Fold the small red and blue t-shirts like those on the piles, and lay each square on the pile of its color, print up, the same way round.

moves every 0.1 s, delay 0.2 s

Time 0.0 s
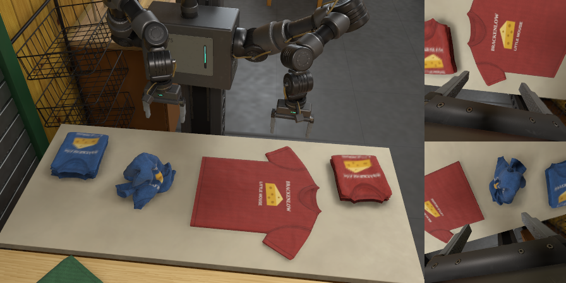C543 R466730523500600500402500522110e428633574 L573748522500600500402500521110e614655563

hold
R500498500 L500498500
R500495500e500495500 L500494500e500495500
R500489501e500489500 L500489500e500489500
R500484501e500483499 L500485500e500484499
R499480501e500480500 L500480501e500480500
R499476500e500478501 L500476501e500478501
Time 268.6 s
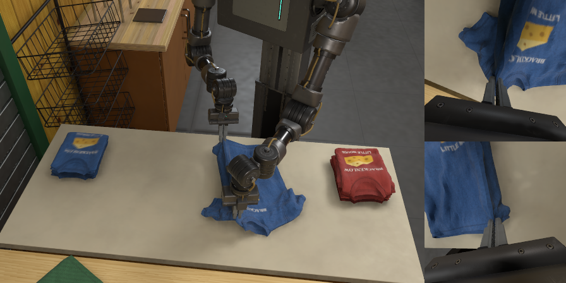C543 R515782550498597474401494488003e491738637 L525782461494600499599506511005e577726521

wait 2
R498494499498499501500 L502494499499499502500
R496487498496498501500 L504487498498497503500
R493479498494496502500 L506479498497496504500
R491473497493494504500 L508473497496495505500
R488468495492493505500 L509467496496493506500
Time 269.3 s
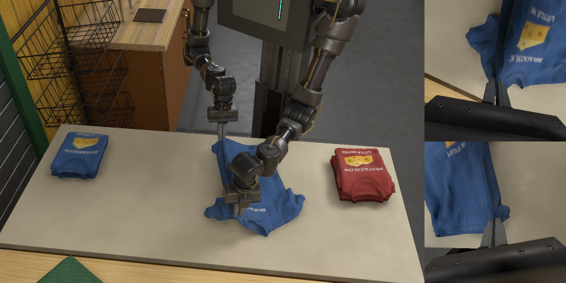C543 R514777549497595469401492485003e487737638 L526777460490599496598511514005e577728524

R487466493490492505500 L509465495495492507500
R484465491489491505500 L507465495494492508500
R482466491490490505500 L504465496494492508500
R480467491493491506500 L502466497495491508500
R478468490495491508500 L500469497496491508500
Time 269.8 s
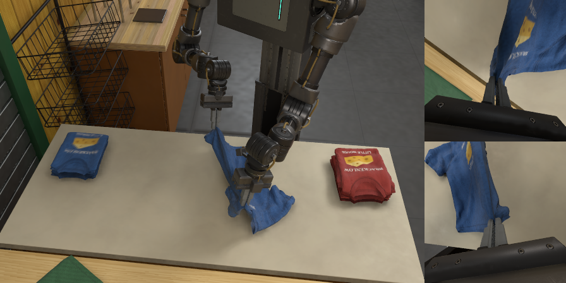C543 R506759545495588452406480473003e479736639 L530759457478596484593526526005e575729531

R475470488497492509500 L499472497496491507500
R473473487498492509500 L498474497496491507500
R472475485499492509500 L498475497496491507500e500501503
R472477485499492509500 L498477498497491507500e504502501
R471477484498492509500 L499478498497491507500e506502500
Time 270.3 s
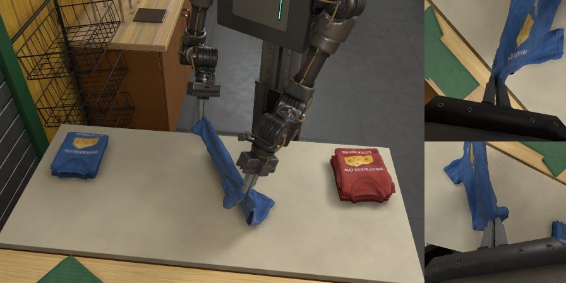C543 R493743539491584446415465460003e485737634 L530743456469591472583541538005e572729535

R471478483498492509500 L498479498496491507500
R470479483499493509500 L498479498496491507500
R469480482499493509500 L498480498497491507500
R469481482499493509500 L498481499497492507500
R469481482499494510500 L497481499497492507500
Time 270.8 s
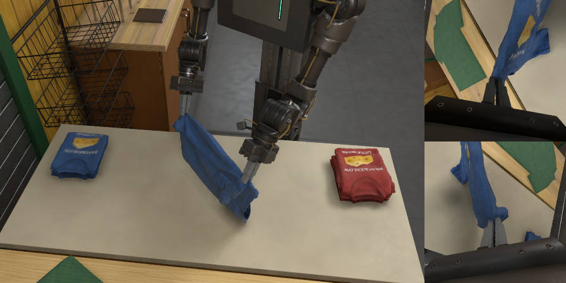C543 R477732530486581442428451450003e487736621 L529732455463584461569553548005e574730535

R470481482499496511500 L496482500498493507500
R469482481499496511500 L494482501498493507500
R468483481499496511500 L492483502498493506500
R470484480499496510500 L491484503498493506500
R469484479499497510500 L491484504498493506500
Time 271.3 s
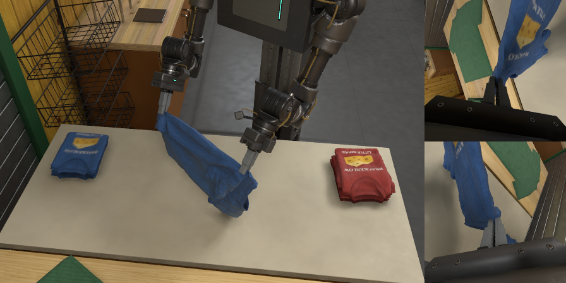C543 R460722520477576440444439445003e481733609 L526722455459577452555563555005e577730533

R470484479499497510500 L490485504499493506500
R470485479499496511500 L488486504499493506500
R470487479499496510500 L487487505498493506500
R473489481499497509500 L489489504498494506500
R478491484499498508500 L491491504499496505500
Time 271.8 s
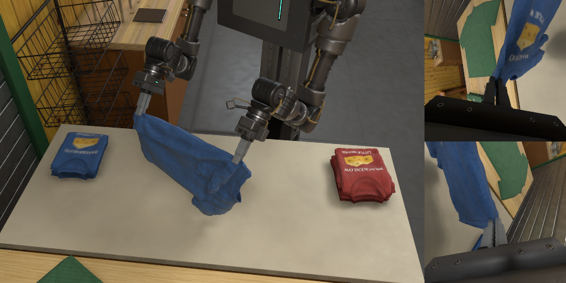C543 R444714508467570437460429442003e476728599 L520714457458571443540570559005e584730525

R484493489499498506500 L493494504499497504500
R489496493 L495496503
R495498497500499502500 L498498501500499501500
hold
hold
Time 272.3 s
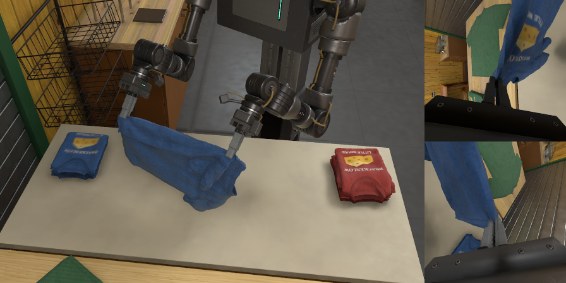C543 R436711502463567435468426441003e474725594 L517711459457568440532573560005e587729519

hold
hold
hold
hold
hold
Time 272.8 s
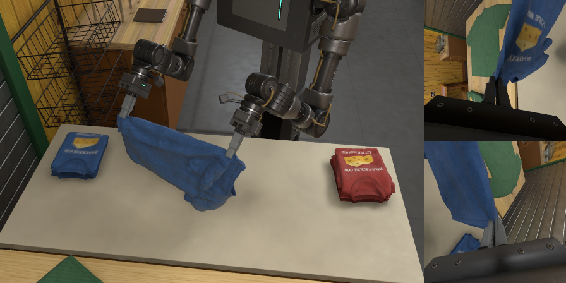C543 R436711502463567435469425441003e473725595 L517711459457568440532573560005e587729519

hold
R500499500
hold
hold
R500500500
